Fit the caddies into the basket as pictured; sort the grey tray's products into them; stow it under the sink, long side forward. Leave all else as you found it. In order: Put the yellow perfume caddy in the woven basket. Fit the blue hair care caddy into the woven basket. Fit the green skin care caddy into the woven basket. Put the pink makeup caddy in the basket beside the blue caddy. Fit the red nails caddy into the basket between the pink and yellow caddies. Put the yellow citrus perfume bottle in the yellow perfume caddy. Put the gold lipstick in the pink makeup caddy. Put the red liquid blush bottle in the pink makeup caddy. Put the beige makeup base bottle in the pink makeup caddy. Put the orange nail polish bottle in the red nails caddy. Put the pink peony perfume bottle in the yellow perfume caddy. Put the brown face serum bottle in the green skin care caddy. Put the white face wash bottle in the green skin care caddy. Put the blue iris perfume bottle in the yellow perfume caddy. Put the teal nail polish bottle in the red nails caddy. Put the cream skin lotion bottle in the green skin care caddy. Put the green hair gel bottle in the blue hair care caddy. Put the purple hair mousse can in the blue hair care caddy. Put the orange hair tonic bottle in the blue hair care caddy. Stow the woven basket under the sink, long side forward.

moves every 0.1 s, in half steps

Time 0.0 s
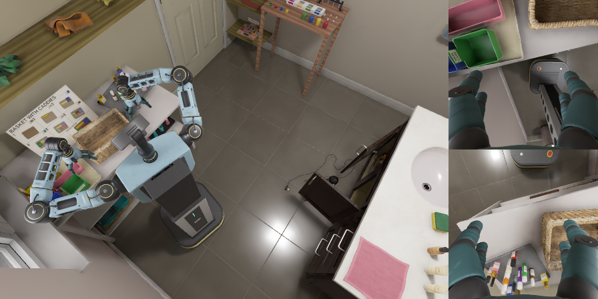C564 R364791457500600500423500436112t519434631i519566631m481566631r481434631e441727460 L298799377500600500577500564112t519566631i519434631m481434631r481566631e297756301

R503500499 L503498499
R517500503 L493494507
R540500511500502500500 L478486520502500501500
R571498523498506499500 L452484539503500502500
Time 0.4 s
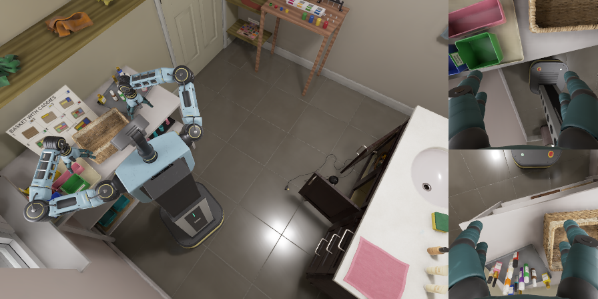C564 R368791458500600500423500436112t519434631i519566631m481566631r481434631e443728461 L295798379500600500577500564112t519566631i519434631m481434631r481566631e297755303

R600498532498510499500 L429488557506500506500
R619498536497512498500 L411494572507500507500
R627500538495514497500 L402498578507500507500
R628500539496514495500 L409500571507500507500
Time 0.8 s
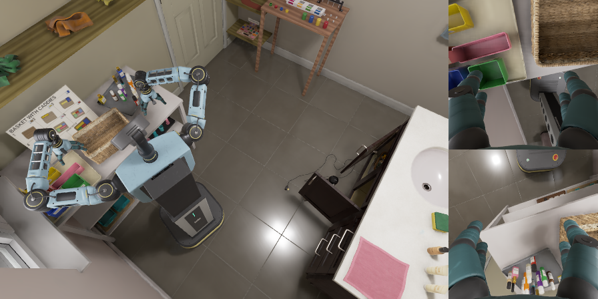C564 R388791465500600498418499442112t519434631i519566631m481566631r481434631e462731462 L279797392498600504577499564112t519566631i519434631m481434631r481566631e294753313

R628500539496516495500 L425500557506500506500e494486560
R629498538496516495500 L451498538
R629498538496514495500 L475498517
R614504533496510495500 L492498505502500504500
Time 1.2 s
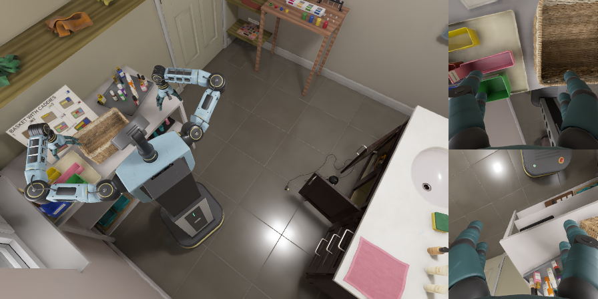C564 R411791472501600495413499450112t519434631i519566631m481566631r481434631e483742460 L271797398496600505577499564112t519566631i519434631m481434631r481566631e293751322

R589514524498508496500
R554514515
R526510507
hold
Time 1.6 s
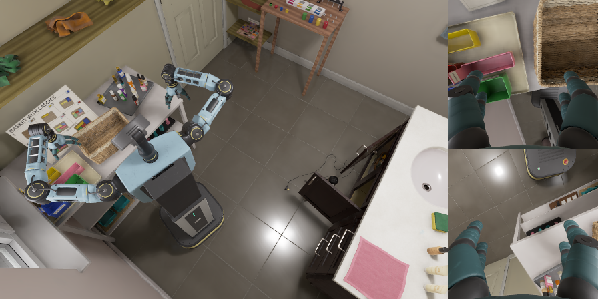C564 R420793475502600494412499452112t519434631i519566631m481566631r481434631e491750457 L270797398495600506577500564112t519566631i519434631m481434631r481566631e293751322

hold
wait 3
R501498498
L502498497
R504496498
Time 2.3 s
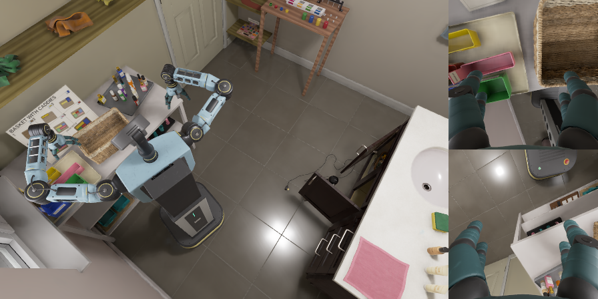C564 R420793475503600494412500452112t519434631i519566631m481566631r481434631e491750457 L270797398495600506577500564112t519566631i519434631m481434631r481566631e293751321

hold
hold
R501500498
hold
B501500501
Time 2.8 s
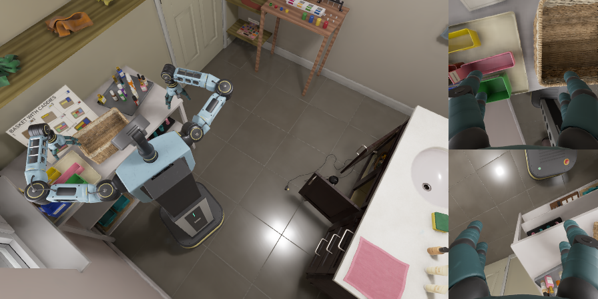C564 R420793475503600494412500452112t519434631i519566631m481566631r481434631e491750457 L271797398495600506577500564112t519566631i519434631m481434631r481566631e293751321

B507502506
B518505514
L497502501 B529509523
B539512530
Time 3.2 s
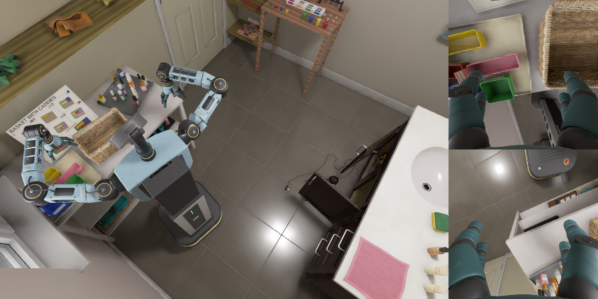C564 R411793478502600495414499449112t519434631i519566631m481566631r481434631e481750464 L264796396495600506575500567112t519566631i519434631m481434631r481566631e289751321

B546514536
B550516540
B550516541
B548516539
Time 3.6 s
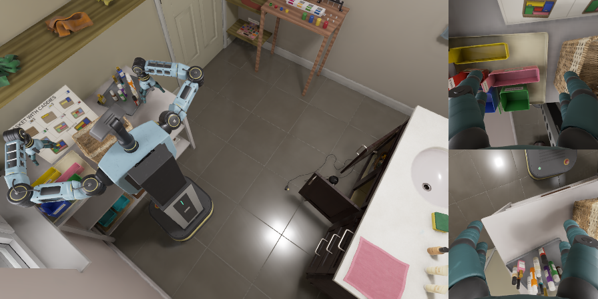C564 R376793489504600495421500439112t519434631i519566631m481566631r481434631e449750482 L240797390495600505566500575112t519566631i519434631m481434631r481566631e274751317

B543514535
B536511528
B526507521
B515504512
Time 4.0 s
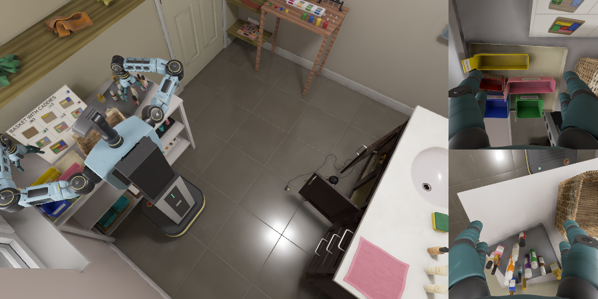C564 R349793493505600495426500432112t519434631i519566631m481566631r481434631e423750493 L222797383495600505559499580112t519566631i519434631m481434631r481566631e264751313

hold
hold
hold
hold
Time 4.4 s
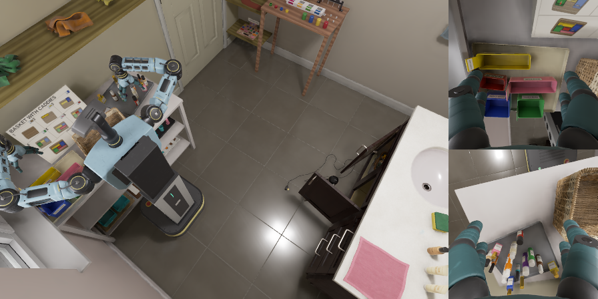C564 R349793493504600495427500432112t519434631i519566631m481566631r481434631e422750494 L223796382494600505559500581112t519566631i519434631m481434631r481566631e263751313

hold
hold
hold
hold
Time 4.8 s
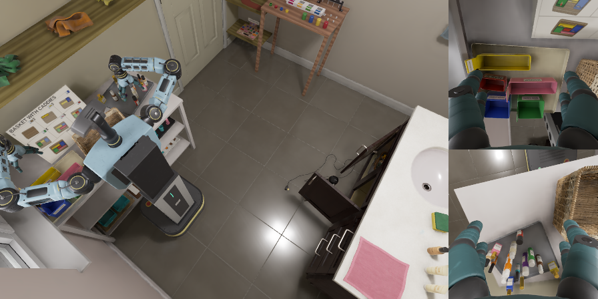C564 R348793493504600495427500432112t519434631i519566631m481566631r481434631e421750494 L222797382494600505559500581112t519566631i519434631m481434631r481566631e263751313

hold
hold
hold
L484502488500486500500t500489500i500511500m500511500r500489500
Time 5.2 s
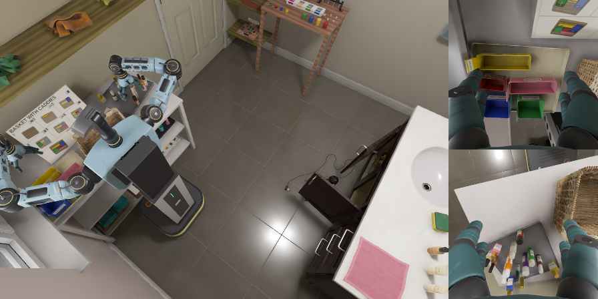C564 R348793493504600495427500432112t519434631i519566631m481566631r481434631e421750494 L222797382494600505559500581112t519566631i519434631m481434631r481566631e263751313

L466506475497468501500t500488500i500512500m500512500r500488500
L451520465496446500500t500489500i500511500m500511500r500489500
L446534462494430499500t500489500i500511500m500511500r500489500
L450546467494420499500t500489500i500511500m500511500r500489500
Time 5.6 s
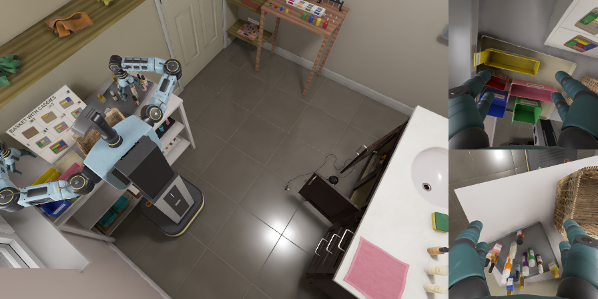C564 R348793493504600495427500432112t519434631i519566631m481566631r481434631e421750494 L214800377494600501534501594089t519552631i519447631m481447631r481553631e262752315

L460554473494416499500t500489500i500511500m500511500r500489500
L472560480495416497500t500489500i500511500m500511500r500489500
L480562483495416497500t500489500i500511500m500511500r500489500
L486566489496416495500t500489500i500511500m500511500r500489500
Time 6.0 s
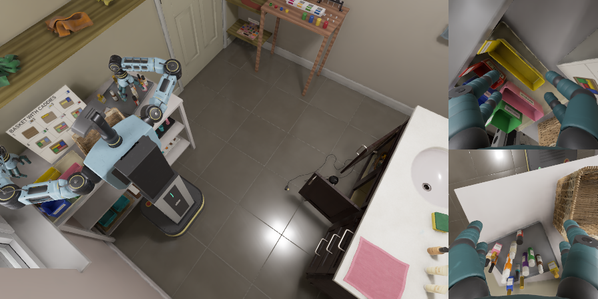C564 R348793493504600495427500432112t519434631i519566631m481566631r481434631e421750494 L208811373498600495483505598062t519537631i519460632m481460632r481540632e261755319

L489568491496414495500t500488500i500511500m500511500r500489500e490518531
L494574494496414495500t500488500i500512500m500512500r500488500
L496578495496418495500t500487500i500512500m500512500r500488500
L499576497498432496500t500494499i500513499m500513499r500487499
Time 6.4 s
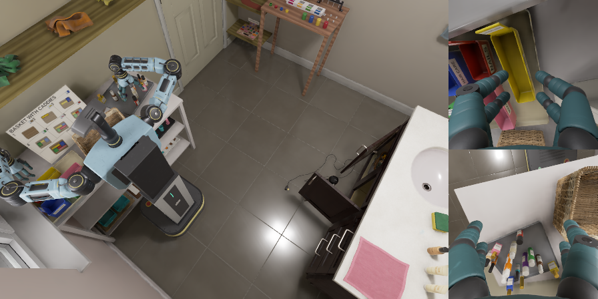C564 R348793493504600495427500432112t519434631i519566631m481566631r481434631e421750494 L206824372505600493436509576034t519523632i519473632m481473632r481527632e259759324

L499564497499448497500t500494499i500507499m500507499r500494499
L501540498501468498500i500506500m500506500r500494500
Lt500497499i500505498m500505498r500495498
Lt500490496i500517494m500517494r500483494
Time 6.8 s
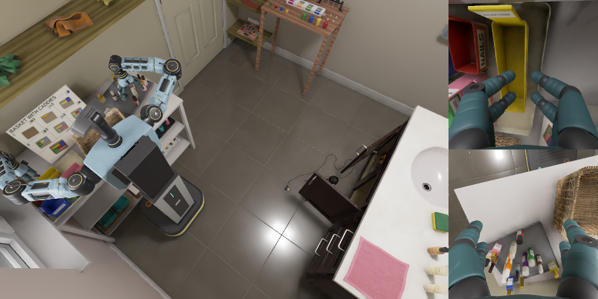C564 R348793493504600495427500432112t519434631i519566631m481566631r481434631e421750494 L206833372509599494419510558019t519517630i519482631m481482631r481518631e259763326

Lt500497499i500506498m500506498r500494498
Lt500492497i500513495m500513495r500487495
L503502499t500505503i500493503m500493503r500507503
L506520501
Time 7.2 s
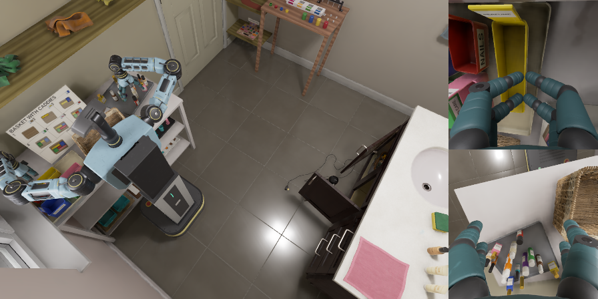C564 R348793493504600495427500432112t519434631i519566631m481566631r481434631e421750494 L206833372508599494419510558002t519511628i519493627m481492627r481508627e259763326

L508542503500502500500
L508556503r500504502
L504556500t500495500i500503501m500503501r500497501
L503538499
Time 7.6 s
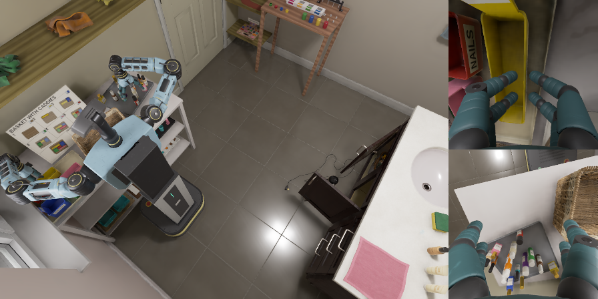C564 R348793493504600495427500432112t519434631i519566631m481566631r481434631e421750494 L207841372509599494420511559015t519515631i519485631m481485631r481516631e259766327

Lt500494500i500504500m500504500r500495500
Lt500495500i500505500m500505500r500495500
L501500498t500495500i500505500m500505500r500495500
Li500505500m500505500r500495500
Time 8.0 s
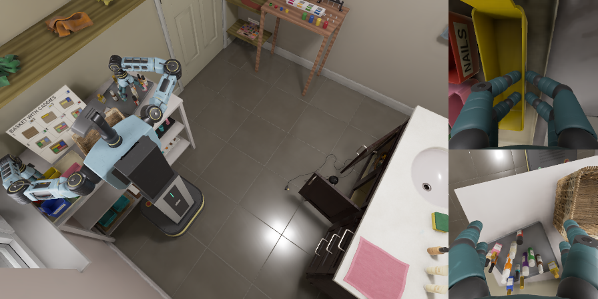C564 R348793493504600495427500432112t519434631i519566631m481566631r481434631e421750494 L207844372508599494420510559003t519509631i519490631m481490631r481510631e259767327

Lt500501500i500505500m500505500r500495500
Lt500494497i500508496m500508496r500492496
L503496499t500483491i500523486m500522486r500478486
L503476499t500475484i500534474m500534474r500466474
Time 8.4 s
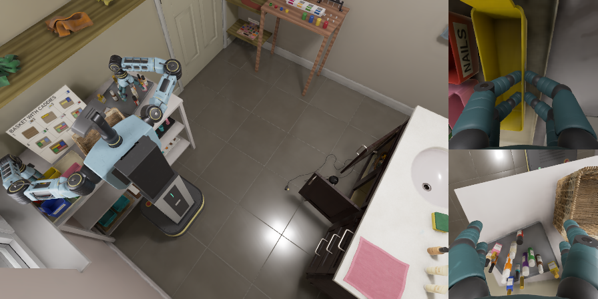C564 R348793493504600495427500432112t519434631i519566631m481566631r481434631e421750494 L207844372508599494420510559000t519507631i519493631m481493631r481507631e259767328

L503450499t500474483i500536472m500536472r500464472
L504416500500506500500
L507390504500514500500
L515376509500534500500i500536472
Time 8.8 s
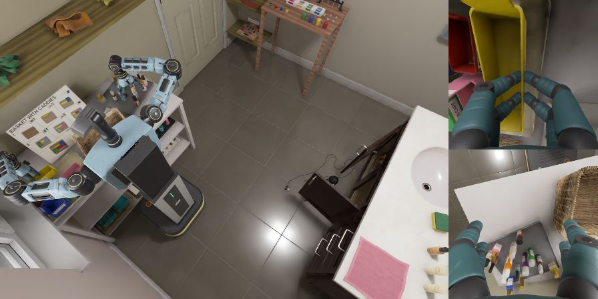C564 R348793493504600495427500432112t519434631i519566631m481566631r481434631e421750494 L207831373508600494422510562000t519506630i519493630m481494630r481506630e259762325

L528376520500556500500
L543388534500574500500e504454498
L555404544500582500500e503460502
L564426552498586499500e504466509
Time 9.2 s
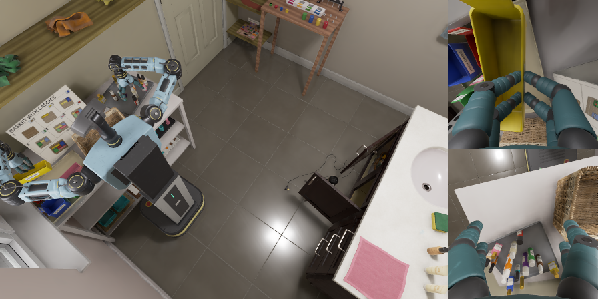C564 R348793493504600495427500432112t519434631i519566631m481566631r481434631e421750494 L213811378504600492451509587000t519506630i519493630m481494630r481506630e260754323

L570446558498588499500e503478511
L572466559498588499500e500480519
L572480559500588500500
L572490559501588498500
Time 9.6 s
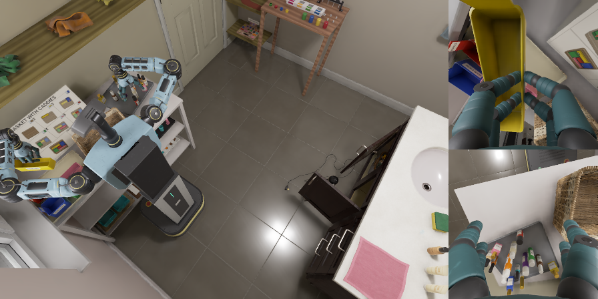C564 R348793493504600495427500432112t519434631i519566631m481566631r481434631e421750494 L226804388499599490503510599000t519506630i519493630m481494630r481506630e260751325

L570494558501586498500
L570498555501586498500
L568500554500586500500t500476485i500536471
L568500554500586500500
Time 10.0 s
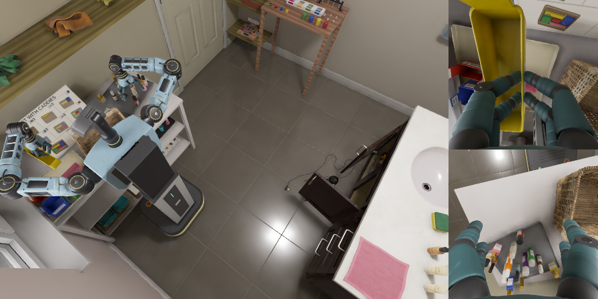C564 R348793493504600495427500432112t519434631i519566631m481566631r481434631e421750494 L238803398494599492554510584000t519506630i519493630m481494630r481506630e260750328

L568498554500586500500
L568498554501586498500
L568498554501586498500e500494538
L568498554500586500500e501492543
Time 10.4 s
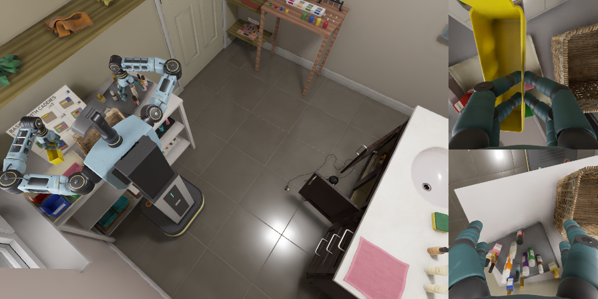C564 R348793493504600495427500432112t519434631i519566631m481566631r481434631e421750494 L250803409491600496589510544000t519506630i519493630m481494630r481506630e260750334

L569498557500586500500e502494546
L572498559500586500500e503498549
L574500560501586498500e505498553
L579500563501586498500e507500556
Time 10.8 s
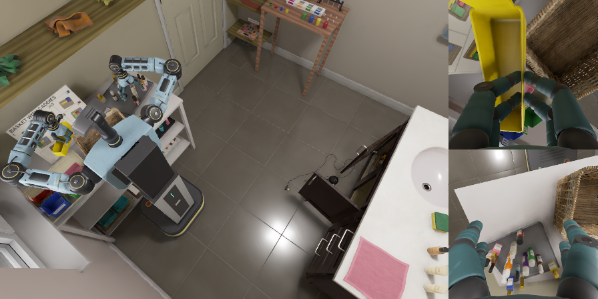C564 R348793494504600495427500432112t519434631i519566631m481566631r481434631e421750494 L262803420490599500599510492000t519506630i519493630m481494630r481506630e260748343

L582500565501584498500
L590498572501582498500
L590500572500578500500
L575510561502564501500
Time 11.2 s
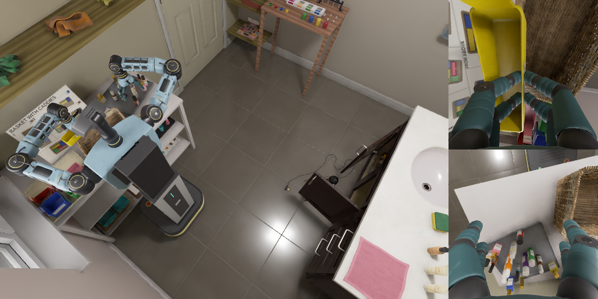C564 R348793494504600495427500432112t519434631i519566631m481566631r481434631e421750494 L277804432492600505582509444000t519506630i519493630m481494630r481506630e263749355

L554518543503546499500
L530518521503526499500
hold
L503502499
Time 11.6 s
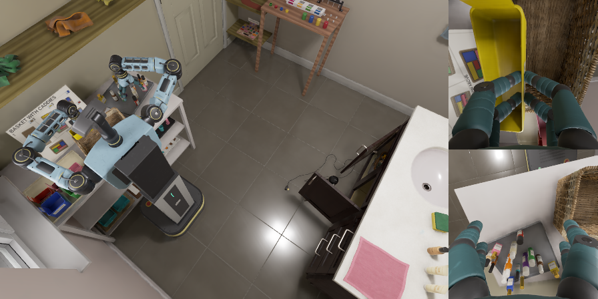C564 R348793494504600495427500432112t519434631i519566631m481566631r481434631e421750494 L285807438493600507569510428000t519506630i519493630m481494630r481506630e265750361

hold
L501498498
L499500497
L498510496496496495500
